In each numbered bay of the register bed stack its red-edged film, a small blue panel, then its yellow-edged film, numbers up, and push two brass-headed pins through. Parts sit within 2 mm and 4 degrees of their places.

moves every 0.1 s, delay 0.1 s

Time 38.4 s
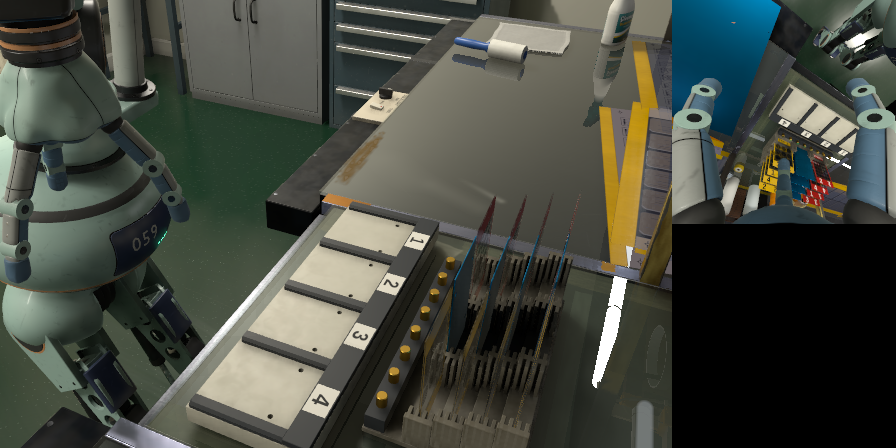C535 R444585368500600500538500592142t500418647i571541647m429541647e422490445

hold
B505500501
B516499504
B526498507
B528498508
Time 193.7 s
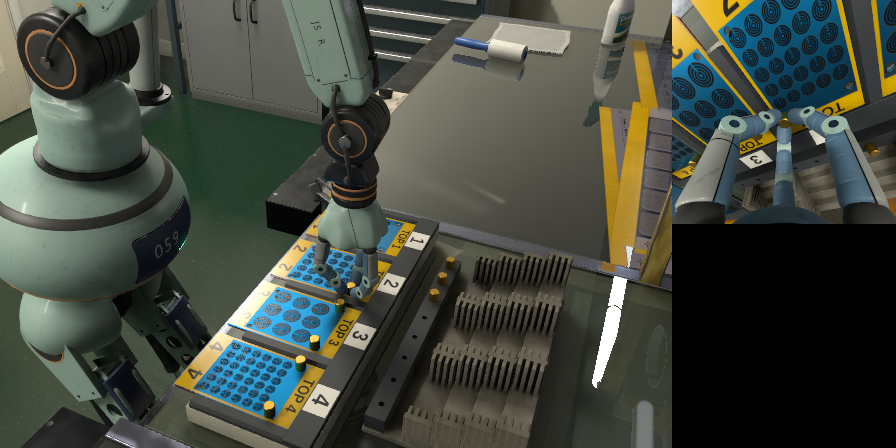C535 R507654425499600499599501510009t500488646i512507646m489506647e475512439

R500498500t500496500i504502500m497502500
R500492499500502500500t500491500i508504499m492504499
R502487499500504500500t500490500i507504500m492504500
R512486499500509500500t500494500i504502500m494503500
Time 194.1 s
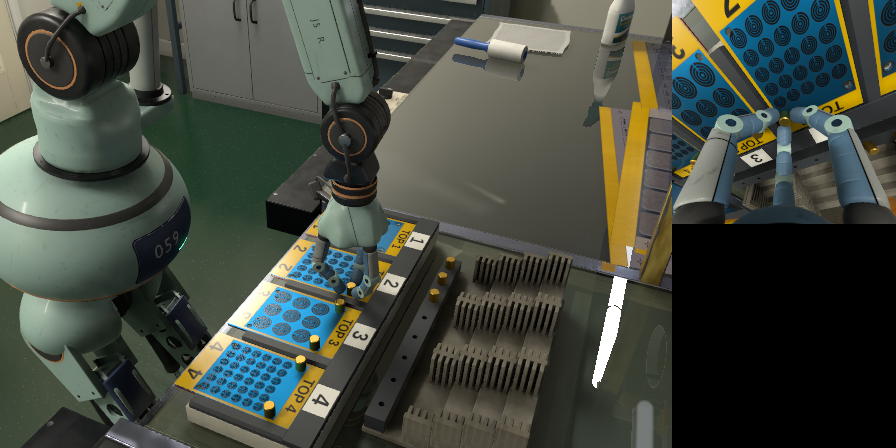C535 R507652425499600499600501508021t500482646i517510646m485509646e473510439

R524488499500515500500
R539492498501519500500
R549496497501520500500
R549501497501520499500
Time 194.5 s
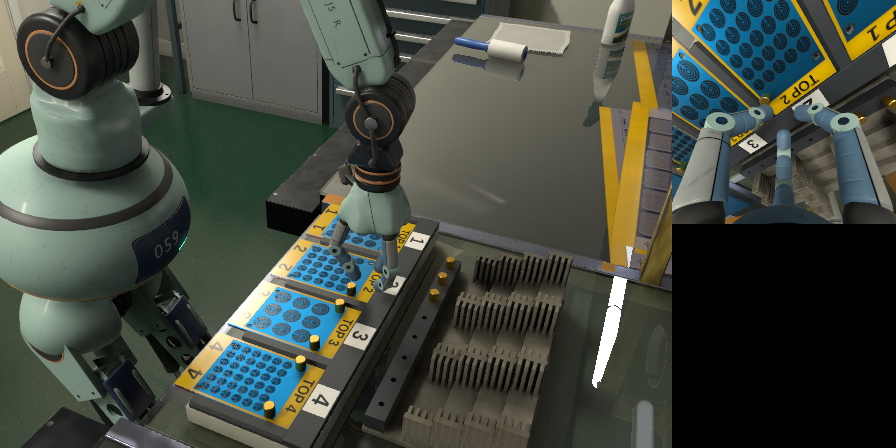C535 R523647424499600499598501481029t500478646i519511646m480511647e477513440

R541503497500517499500
R530504498500514499500
R518503499500510499500
R507502500
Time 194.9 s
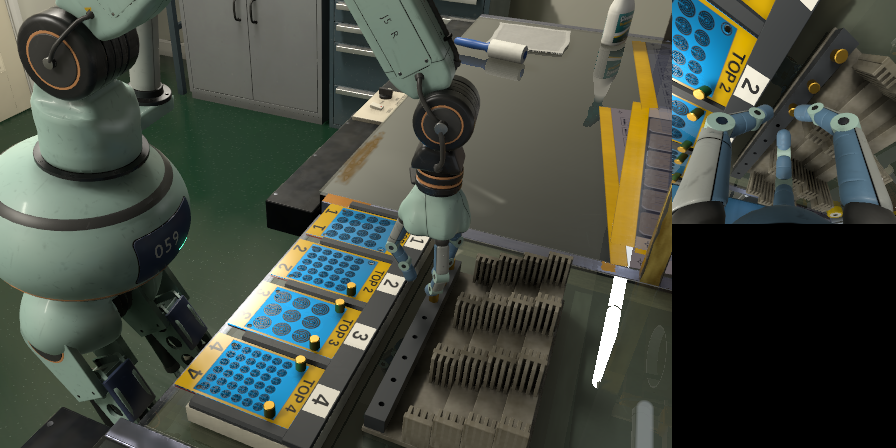C535 R535648423499600500592501461029t500478646i519511646m480511647e483520440

R502501500500502500500
hold
hold
R500509500t500505500i497498500m504498500
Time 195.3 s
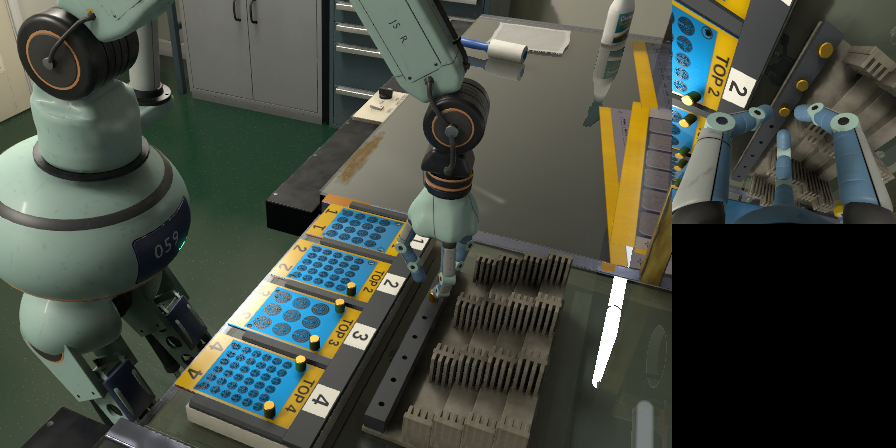C535 R537649423499600500591501458029t500478646i519511646m480511647e484520440

R500517500
R500516499m504498500
R500510499t500505500i497498500m504498500
Ri497498500m504498500
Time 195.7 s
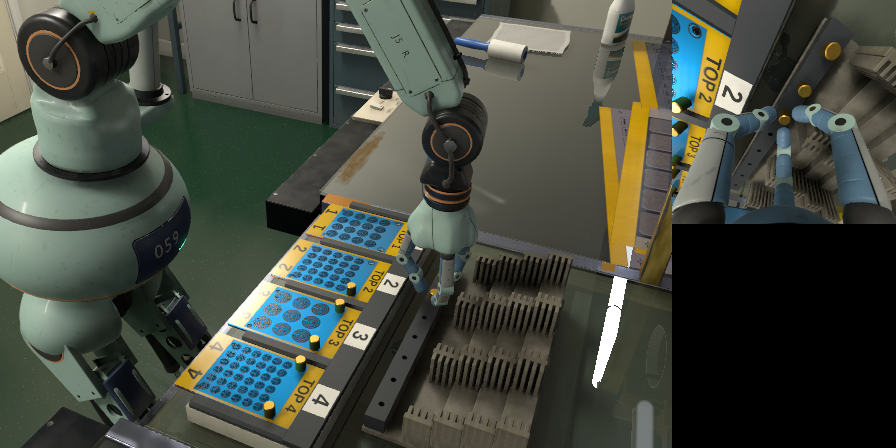C535 R537654422499600500591501458021t500482646i516509646m484509647e486524439

Rt500505500i497498500m504497500
Rt500505500i497498500m505497500
R500499500t500505500i497498500m505497500
R500491500t500499500i496498500m503499500
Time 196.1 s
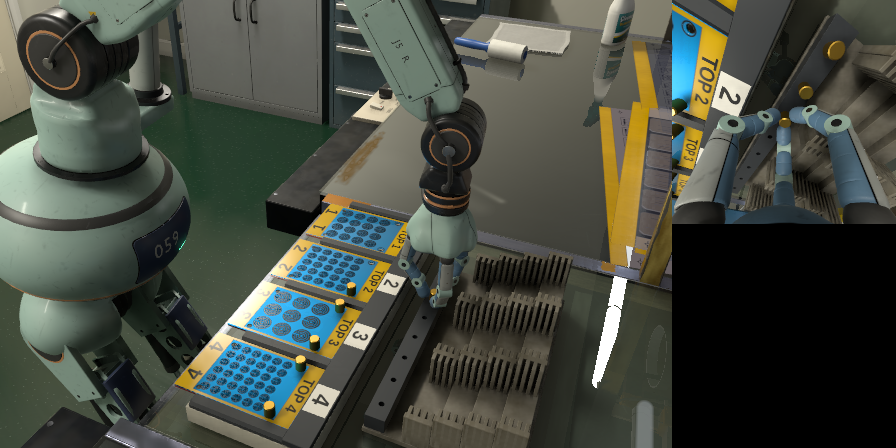C535 R537655422499600500591501458012t500487647i514508646m488507647e486524439

R499483501t500503498i496498498m505497497
R496479504500505500500t500507496i491495495m509495494
R491479508500511500500t500511495i488494493m513493492
R479483519500517500500t500510495m512493493
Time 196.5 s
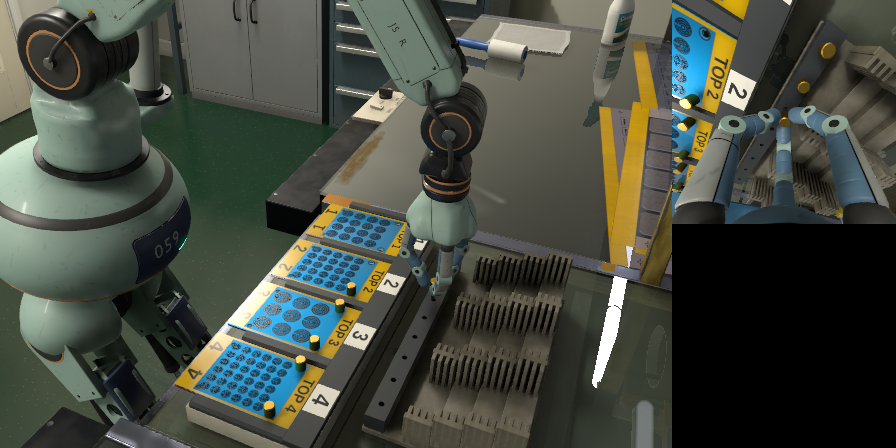C535 R535646424499600500587500451009t500488646i512507646m490506646e482518441

R468487530500521500500
R463494536500521500500i489493493
R463499535500520500500
R472503526500517500500
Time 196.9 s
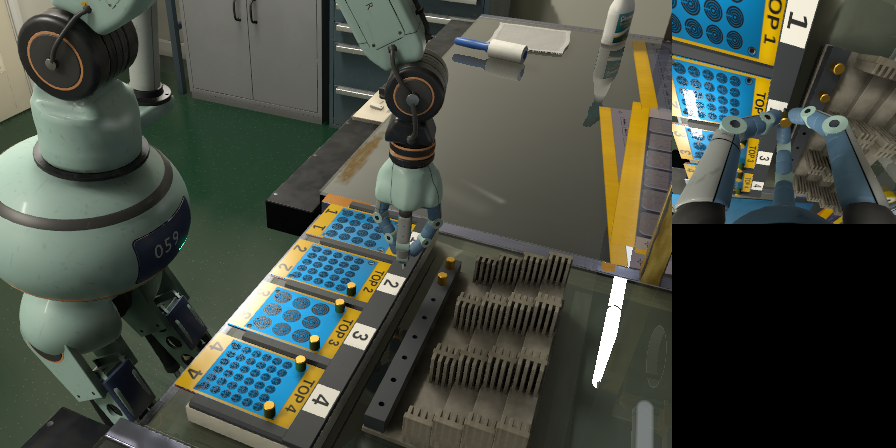C535 R522643437500600499571500430009t500489646i512507646m490506646e474508448

R482504516501513500500
R491506508501508500500
R498506502
R500504500500500501500
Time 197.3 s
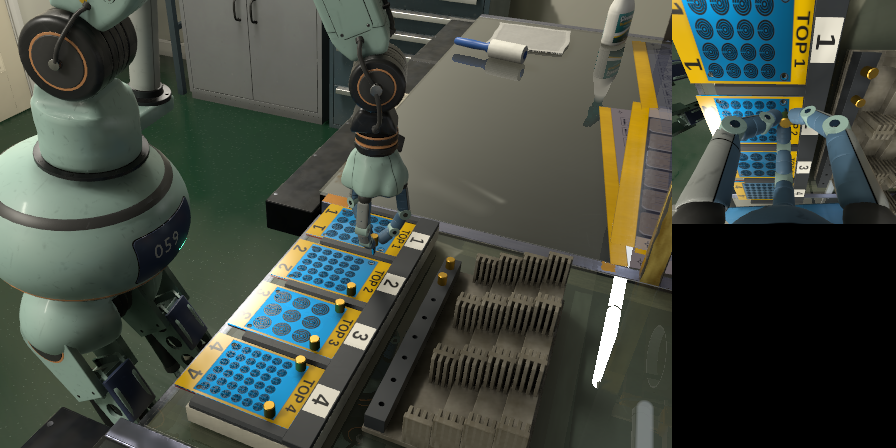C535 R515646443500600500558499419009t500489646i512507646m490506646e473508449

hold
hold
R500503500
R499507500500500501500
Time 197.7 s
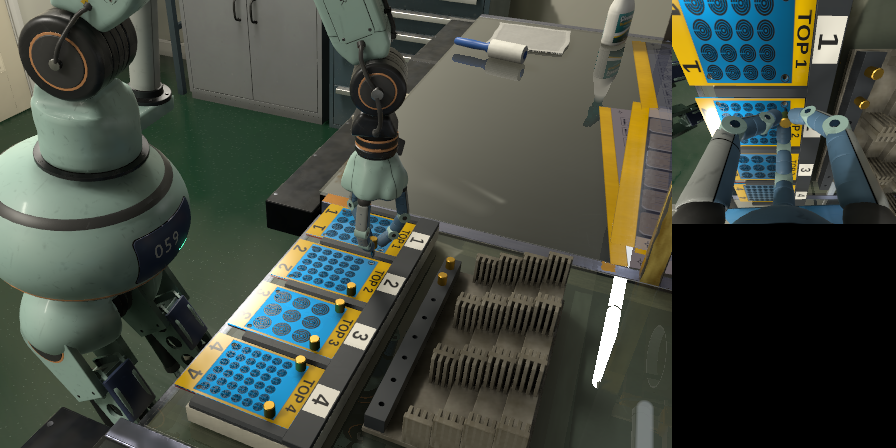C535 R515646443500600500559500419009t500489646i512507646m490506646e474508449

R500508500
R500508500
R500509500
R500511500
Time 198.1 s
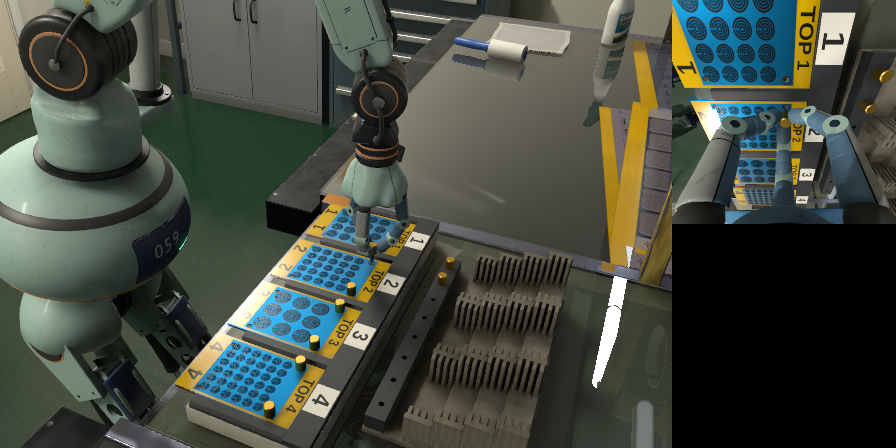C535 R515650443499600500558500419009t500489646i512507646m490506646e477511449

R500510500
R500509500
hold
R499504500
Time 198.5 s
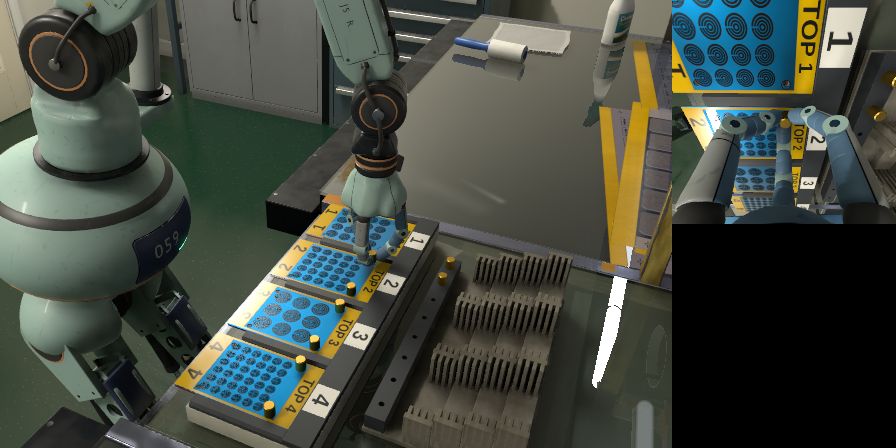C535 R515654443499600500558500419009t500489646i512507646m490506646e479513448

R500501500
hold
Rt500506497i492494496m509495495
R500500500t500502499i497498499m503498499
R500499500t500499500i501501500m499501500
Rt500497500i503502500m497502500
R500499500t500495500i504503500m496502500
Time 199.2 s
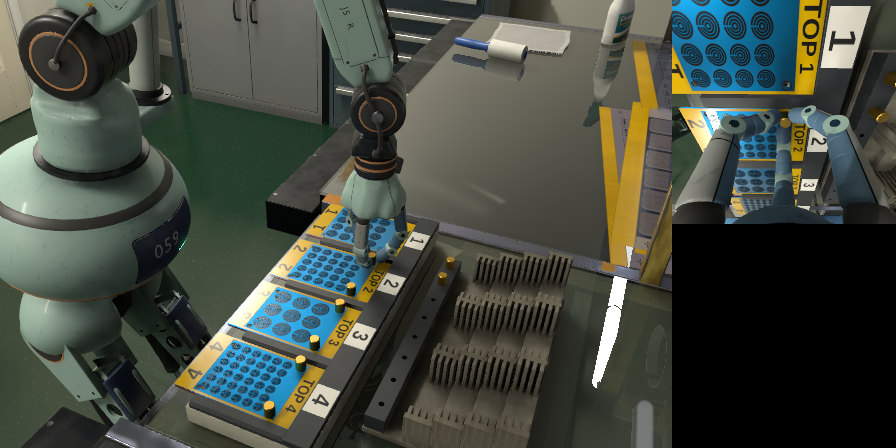C535 R515654443499600500558500419012t500487646i514508646m489506647e479513448

R500493500500499500500t500490500i508504500m491505500
R502486499500496500500t500492500i505503500m493504500
R510485496500490500500t500495500i502501500
R521488492500485500500
